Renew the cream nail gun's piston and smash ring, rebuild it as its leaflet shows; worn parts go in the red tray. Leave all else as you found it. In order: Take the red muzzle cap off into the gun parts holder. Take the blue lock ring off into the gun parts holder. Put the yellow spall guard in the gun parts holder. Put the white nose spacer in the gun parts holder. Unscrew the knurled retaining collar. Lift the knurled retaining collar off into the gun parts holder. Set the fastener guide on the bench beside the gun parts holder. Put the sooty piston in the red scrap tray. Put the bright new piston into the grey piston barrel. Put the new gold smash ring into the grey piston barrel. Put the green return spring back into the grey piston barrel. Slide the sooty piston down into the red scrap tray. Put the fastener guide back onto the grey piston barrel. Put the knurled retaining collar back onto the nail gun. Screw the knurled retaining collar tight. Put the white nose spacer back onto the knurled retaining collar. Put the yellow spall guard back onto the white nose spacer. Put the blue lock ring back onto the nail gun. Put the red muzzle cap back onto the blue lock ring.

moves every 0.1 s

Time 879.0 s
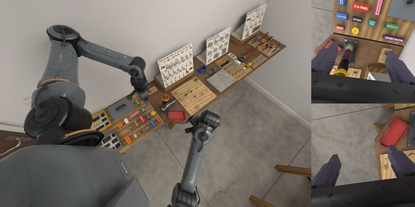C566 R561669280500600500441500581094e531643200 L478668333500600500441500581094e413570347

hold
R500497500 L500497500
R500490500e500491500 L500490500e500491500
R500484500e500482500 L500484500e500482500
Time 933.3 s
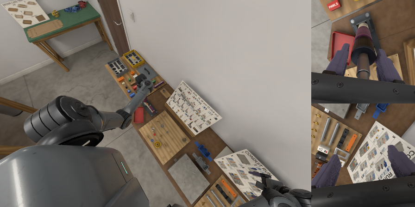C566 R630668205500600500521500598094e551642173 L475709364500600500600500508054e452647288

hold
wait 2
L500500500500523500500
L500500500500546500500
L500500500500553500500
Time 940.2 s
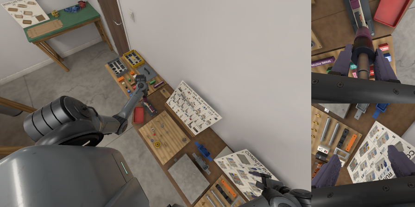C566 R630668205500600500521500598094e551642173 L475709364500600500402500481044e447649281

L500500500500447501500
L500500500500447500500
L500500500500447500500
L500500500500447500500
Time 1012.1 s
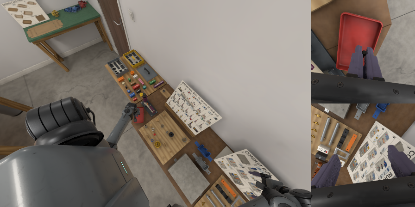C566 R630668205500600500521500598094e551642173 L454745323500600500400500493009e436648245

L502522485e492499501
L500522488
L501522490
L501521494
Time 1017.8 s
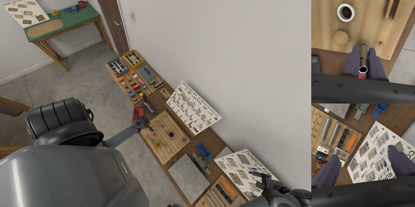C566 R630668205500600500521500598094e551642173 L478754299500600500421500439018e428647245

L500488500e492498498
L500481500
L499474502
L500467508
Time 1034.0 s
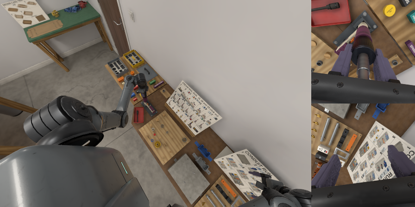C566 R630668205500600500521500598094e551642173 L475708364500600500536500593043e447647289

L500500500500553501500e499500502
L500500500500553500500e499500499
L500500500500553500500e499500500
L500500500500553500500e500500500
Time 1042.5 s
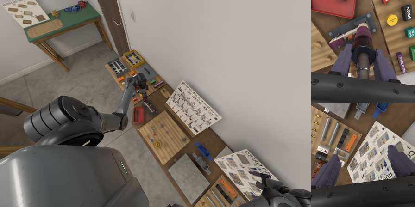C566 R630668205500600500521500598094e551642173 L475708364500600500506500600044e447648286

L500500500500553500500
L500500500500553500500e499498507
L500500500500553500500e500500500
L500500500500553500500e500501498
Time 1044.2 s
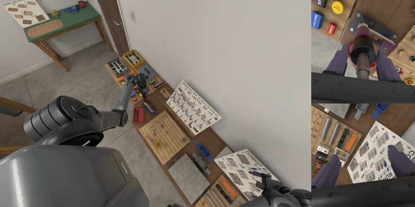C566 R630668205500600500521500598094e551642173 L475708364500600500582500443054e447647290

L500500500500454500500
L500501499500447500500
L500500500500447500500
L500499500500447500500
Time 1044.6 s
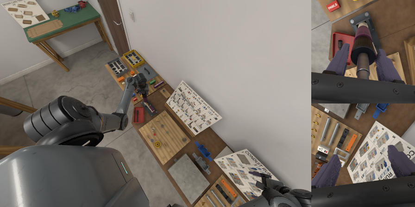C566 R631669210500600500519500598094e552643176 L474710367500600500599500516054e448650287

L500500500500447500500
L500500500501448501500
L500500500501447501500
L500500500500447500500
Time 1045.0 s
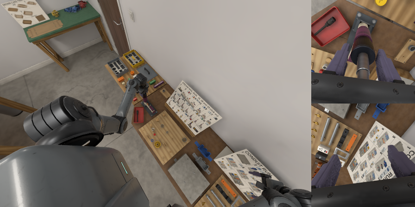C566 R631669210500600500519500598094e552643176 L474710367500600500564500577054e446651283

L500500500500447500500
L500500500500447500500
L500500500500447500500
L500500500500447500500
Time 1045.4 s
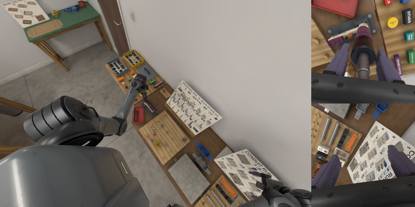C566 R631669210500600500519500598094e552643176 L474710367500600500477500597054e446651281

L500500500500448501500
L500500500500447501500
L500500500500447500500
L500500500500448500500
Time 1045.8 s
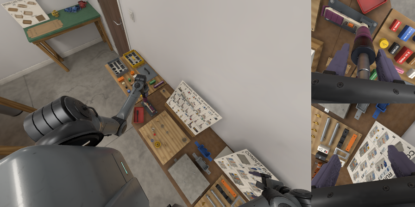C566 R630668205500600500521500598094e551642173 L475708364500600500414500551054e446650279

L500500500500447500500
L500500501500447500500
L500500500500447500500
L500500500500447501500e504497511
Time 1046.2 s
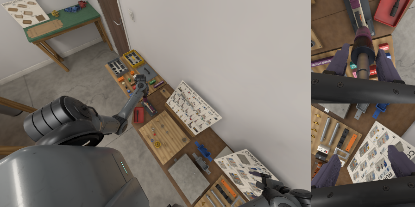C566 R631669210500600500519500598094e552643176 L474710367500600500405501470054e447651283

L500500500500448501500
L500499501500448500500
L499500500500447500500
L500500500500447500500
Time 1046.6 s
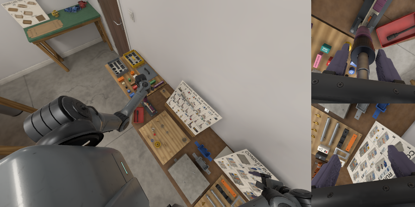C566 R630668205500600500521500598094e551642173 L475708364500600500455500411054e449648286

L501500500500447500500
L501500500500447500500e502499505
L500500500499447500500e496501500
L498501499499447500500e498500500
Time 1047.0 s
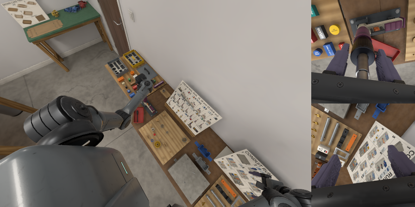C566 R631669210500600500519500598094e552643176 L474710367500600500536500407054e451649290

L500499501500447500500e501499501
L501500500500447500500e500500500
L500500500500447501500e499500499
L499500500500446501500e500499500
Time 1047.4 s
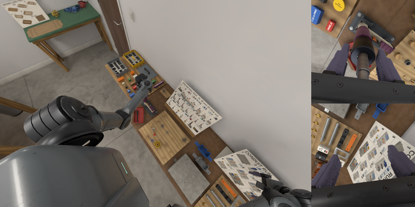C566 R631669210500600500519500598094e552643176 L474710367500600500588500453054e451649290

L500500500500450500500e502499502
L500500500500469500500
L500500500
hold
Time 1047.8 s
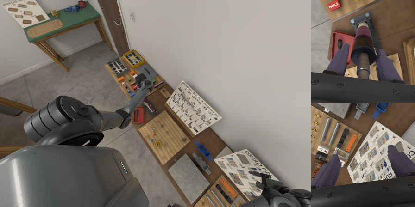C566 R630668205500600500521500598094e551642173 L475708364500600500600500508054e452647289

L500500500500500500480
hold
hold
hold
L500500500
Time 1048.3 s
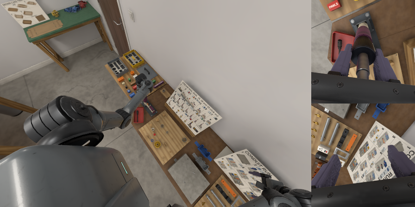C566 R630668205500600500521500598094e551642173 L475708364500600500600500508044e452647289

hold
hold
hold
L500500500500523500500
L500500500500546500500
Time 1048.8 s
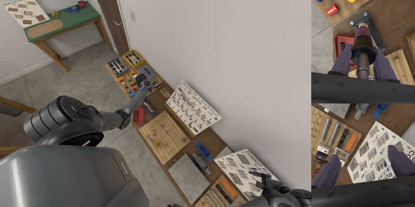C566 R630668205500600500521500598094e551642173 L475708364500600500599500484044e451647288

L500500500500553500500
L500500500500553500500
L500500500500553500500
L500500500500553500500
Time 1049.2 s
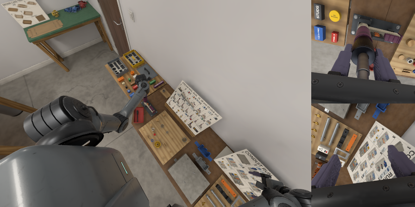C566 R630668205500600500521500598094e551642173 L475708364500600500556500417044e447649284

L500500500500553500500
L500500500500553500500
L500500500500553500500
L500500500500553500500
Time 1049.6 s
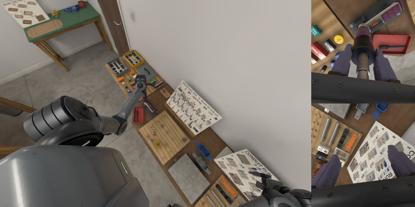C566 R630668205500600500521500598094e551642173 L475708364500600500477500403044e446650280

L500500500500553500500
L500500500500553500500
L500500500500553500500
L500500500500553500500
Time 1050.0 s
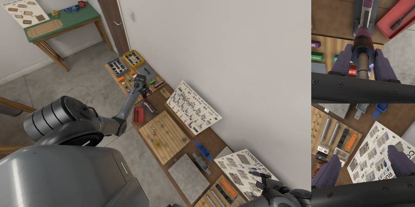C566 R630668205500600500521500598094e551642173 L475709364500600500413500450044e445650279

L500500500500553500500
L500500500500553500500
L500500500500553500500
L500500500500553500500
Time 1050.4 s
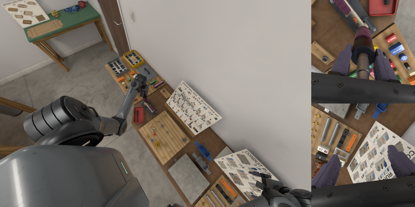C566 R630668205500600500521500598094e551642173 L475709364500600500405500530044e446650279

L500500500500553500500
L500500500500553500500e502498510
L500500500500553500500
L500500500500553500500
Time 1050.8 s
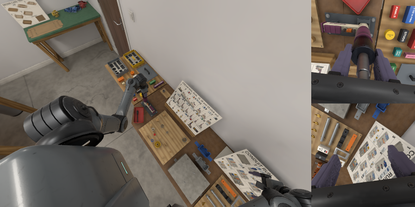C566 R630668205500600500521500598094e551642173 L475709364500600500457500590044e447649283

L500500500500552500500
L500500500500553500500
L500500500500553500500
L500500500500553500500
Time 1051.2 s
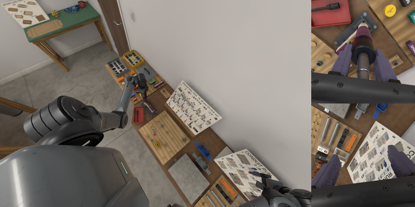C566 R630668205500600500521500598094e551642173 L475709364500600500536500593044e447648288

L500500500500553500500e498498507
L500500500500553500500e499500499
L500500500500553500500e500501498
L500500500500553500500e500501500
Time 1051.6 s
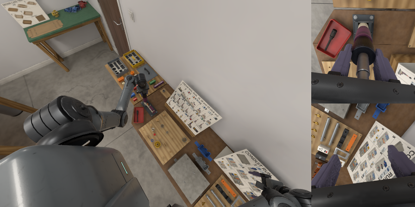C566 R630668205500600500521500598094e551642173 L475709364500600500593500537044e447647290

L500500500500553500500e499500501
L500500500500553500500e499500500
L500500500500553500500e500501499
L500500500500549500510e500500500
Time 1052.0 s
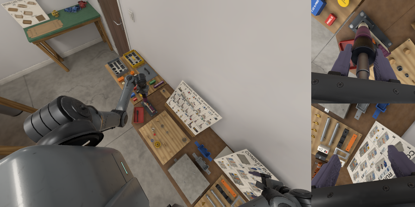C566 R630668205500600500521500598094e551642173 L475709364500600500591500459044e446647290

L500500500500531500500
hold
hold
L500500500500500500500
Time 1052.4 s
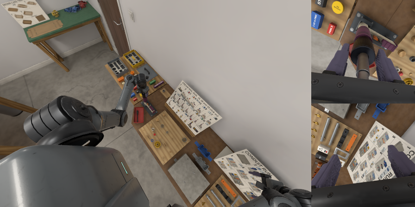C566 R630668205500600500521500598094e551642173 L475709364500600500582500443054e446647290

hold
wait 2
L500500500500477500500
L500500500500454500500
L500501499500447500500
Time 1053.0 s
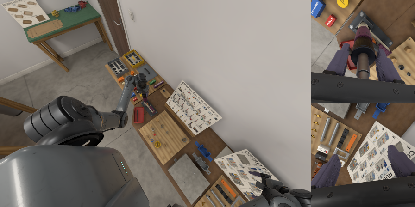C566 R630668205500600500521500598094e551642173 L475709364500600500597500474054e447648288

L500500500500447500500
L500499500501447500500
L500500500501447500500
L500500500500448500500
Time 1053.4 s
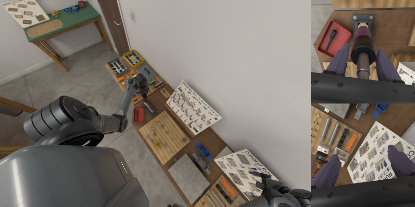C566 R630668205500600500521500598094e551642173 L475709364500600500585500553054e446649282

L500500500500447500500
L500500500500447501500
L500500500500447501500
L500499500500447500500
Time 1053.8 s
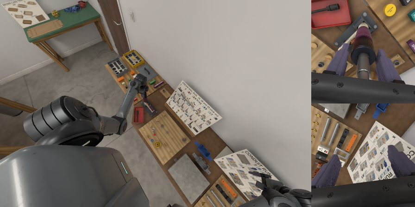C566 R630668205500600500521500598094e551642173 L475709364500600500519500598054e446650280

L500500500500447500500
L500501500500448500500
L500500500500448501500
L500500500500447501500
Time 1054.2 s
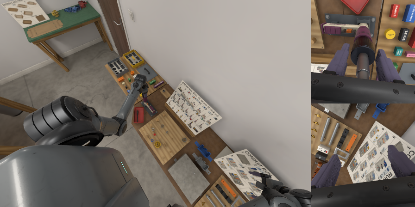C566 R630668205500600500521500598094e551642173 L475709364500600500442500581054e446650279

L500500500500447500500
L500500500500447500500
L500500500500447500500
L500500500500447500500
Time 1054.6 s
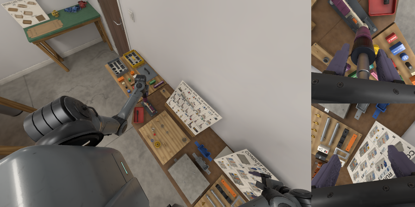C566 R630668205500600500521500598094e551642173 L475709364500600500401500512054e446650280

L500500500500448501500
L500500500500447501500
L500500500500447500500
L500500500500447500500e509497512
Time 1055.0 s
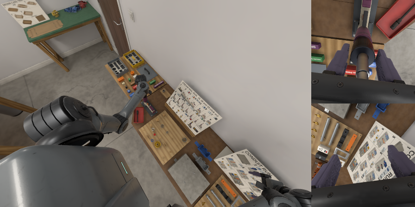C566 R630668205500600500521500598094e551642173 L475709364500600500423500436054e448649283

L500500501500447500500
L501499501500448500500
L500500500500448501500e505497509
L500500500500447501500e501499504
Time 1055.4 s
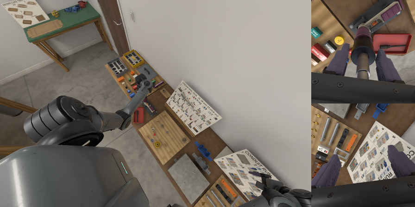C566 R630668205500600500521500598094e551642173 L475709364501600500484500401054e452647288

L500500500500447500500e499500501
L500500500500447500500e500500501
L500500500500447500500e500499501
L500500500500447500500e500500499
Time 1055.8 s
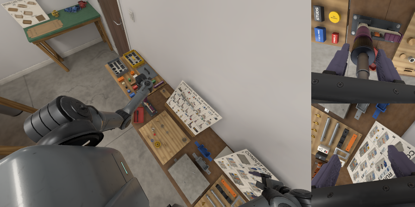C566 R630668205500600500521500598094e551642173 L475709364500600500561500421054e452647288

L500500500500447500500e499500499
L500500500500447500500e500500500
L500500500500450500500e501500500
L500500500500469500500
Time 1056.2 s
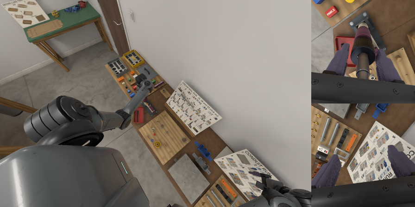C566 R630668205500600500521500598094e551642173 L475709364500600500600500499054e452647288

L500500500500490500500
L500500500
L500500500500500500480
hold
L500500500
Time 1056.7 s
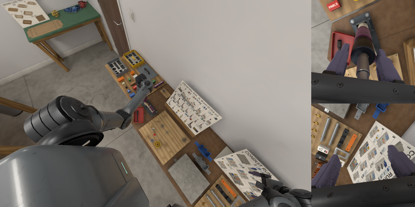C566 R630668205500600500521500598094e551642173 L475709364500600500600500508054e452647288

hold
hold
hold
hold
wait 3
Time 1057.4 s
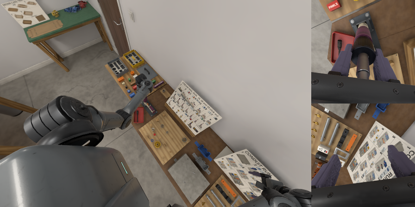C566 R630668205500600500521500598094e551642173 L475709364500600500600500508043e452647288

L500500500500522500500
L500500500500545500500
L500500500500552500500
L500500500500552500500
